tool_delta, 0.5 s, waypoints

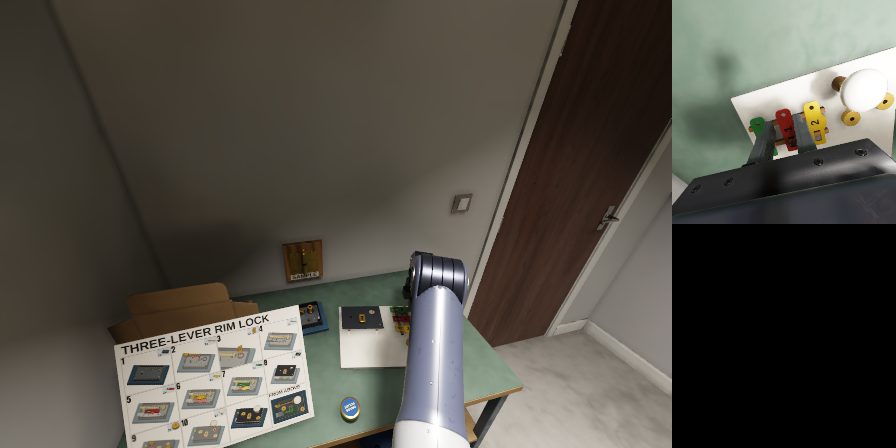R 282 720 661, 0 100 -1, 2 -1 -100, 28. Base. Camera 776, 0 47 88, 100 0 0

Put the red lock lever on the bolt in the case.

R500500523500500500502 B500500500
